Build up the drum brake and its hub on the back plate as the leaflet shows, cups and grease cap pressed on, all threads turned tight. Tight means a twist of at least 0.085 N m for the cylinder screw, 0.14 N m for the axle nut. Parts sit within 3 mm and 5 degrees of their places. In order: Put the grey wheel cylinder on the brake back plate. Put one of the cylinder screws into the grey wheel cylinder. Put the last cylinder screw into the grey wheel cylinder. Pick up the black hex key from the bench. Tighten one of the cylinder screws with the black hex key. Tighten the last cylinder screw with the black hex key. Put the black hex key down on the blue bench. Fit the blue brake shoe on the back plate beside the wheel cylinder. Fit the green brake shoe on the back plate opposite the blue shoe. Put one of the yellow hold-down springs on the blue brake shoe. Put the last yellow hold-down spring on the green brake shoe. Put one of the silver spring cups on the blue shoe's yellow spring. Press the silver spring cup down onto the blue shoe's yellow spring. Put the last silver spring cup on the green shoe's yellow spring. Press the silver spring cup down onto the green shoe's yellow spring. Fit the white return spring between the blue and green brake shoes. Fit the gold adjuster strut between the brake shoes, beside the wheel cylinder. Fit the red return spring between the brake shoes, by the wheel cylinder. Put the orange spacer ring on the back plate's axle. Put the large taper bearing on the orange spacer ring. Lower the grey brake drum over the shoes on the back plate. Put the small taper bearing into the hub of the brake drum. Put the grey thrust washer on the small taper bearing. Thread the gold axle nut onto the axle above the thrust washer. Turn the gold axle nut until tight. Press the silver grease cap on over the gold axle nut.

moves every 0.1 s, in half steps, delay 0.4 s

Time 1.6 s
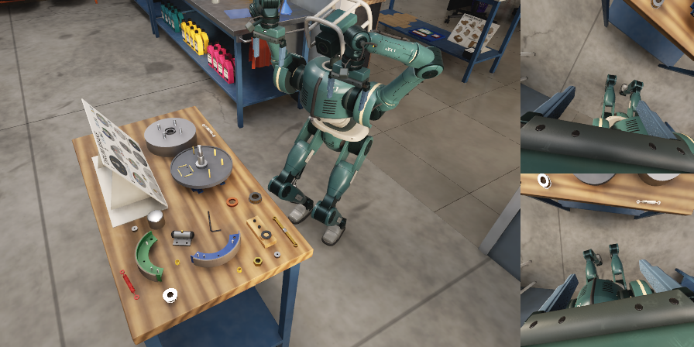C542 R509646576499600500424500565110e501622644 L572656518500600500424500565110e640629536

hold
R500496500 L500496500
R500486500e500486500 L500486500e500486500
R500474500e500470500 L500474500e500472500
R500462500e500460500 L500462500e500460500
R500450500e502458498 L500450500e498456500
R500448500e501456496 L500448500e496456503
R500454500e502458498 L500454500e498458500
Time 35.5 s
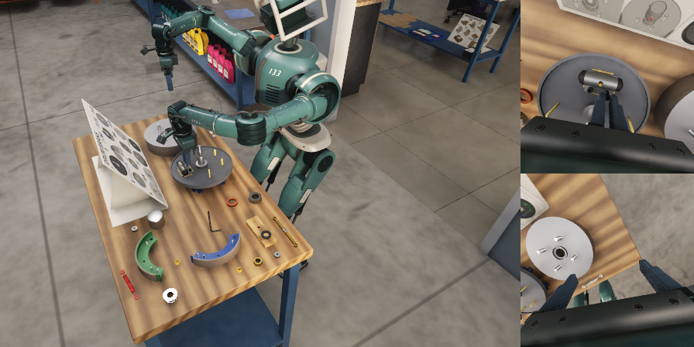C542 R404687608500600500480500598110e438640674 L433717511499600499450500587009e494650469

L500508498
L500512498
L500514500
L500514500
L500510500
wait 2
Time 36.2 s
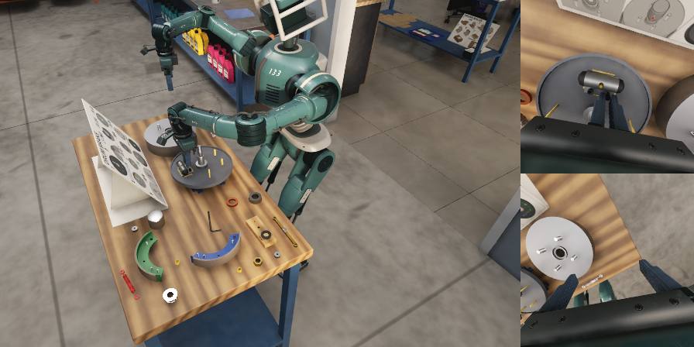C542 R404687608500600500480500598110e438640674 L433719511500600499450501587009e494651469

L502502500500500500510
L502502500500500500506
hold
hold
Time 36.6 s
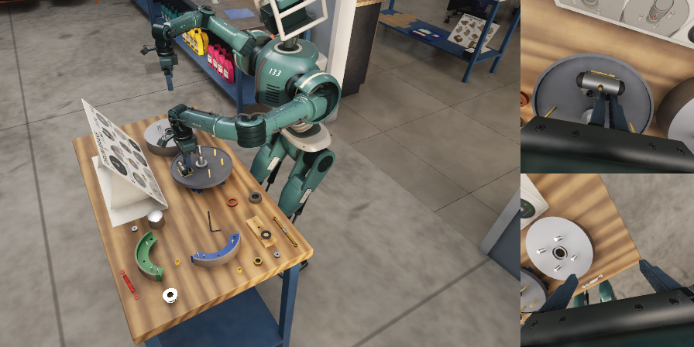C542 R404687608500600500480500598110e438640674 L432720511499600499450500587009e494652469

hold
hold
hold
hold
L500486498
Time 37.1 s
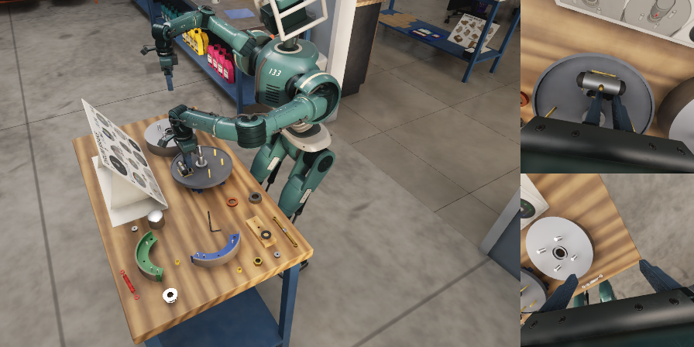C542 R404687608500600500480500598110e438640674 L433721511499600499450500587019e494652469

L503460493
L515448471
L531458437500500500503e547474459
L543478411e564484448
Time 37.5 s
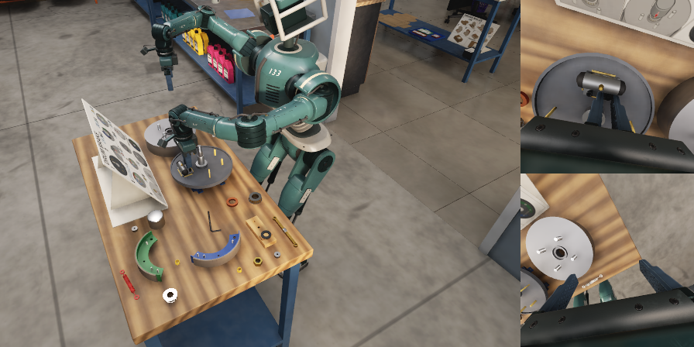C542 R404687608500600500480500598110e438640674 L433721511499600499450500587015e494652469

L549498402e571496446
L548514406502506498500e569508453
L541516413502516498500e562510462
L533516427500534500500
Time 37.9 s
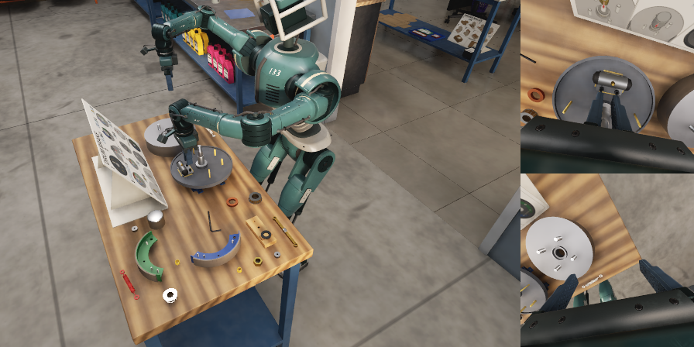C542 R404687608500600500480500598110e438640674 L436712504499600499450500587018e500648464

L524514445498556500500
L519512458498568500503
L517512460500572500500
L515512461500574500500e524506489
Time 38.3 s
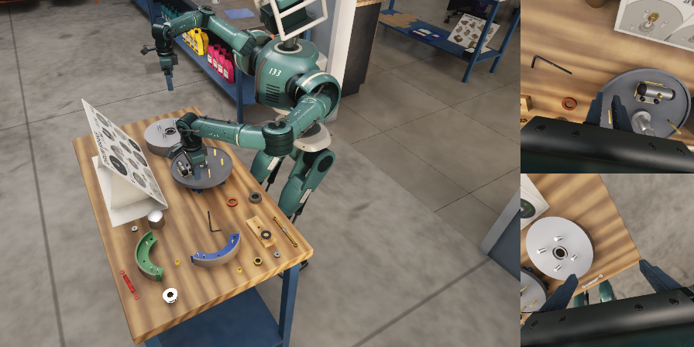C542 R404687608500600500480500598110e438640674 L446713484500600500455500589018e515648454

L515512461500574500500e521500492
L514512465500574500500
L512512467500574500500
L513512469498574500500
